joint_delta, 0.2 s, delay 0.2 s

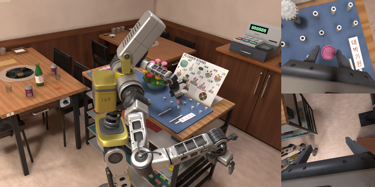R joints -36 72 54 105 91 -87 153, 364 -486 218, 37 21 -91, 49 -87 0, 110. L joints 63 53 -81 105 51 -67 57, 502 237 64, 42 0 -91, -1 -100 0, 55. Torso joints 481. Base. Camera -209 -1141 1000, 25 83 -51, 97 -25 7

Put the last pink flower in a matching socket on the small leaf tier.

L501500501502500498501476 B500500500
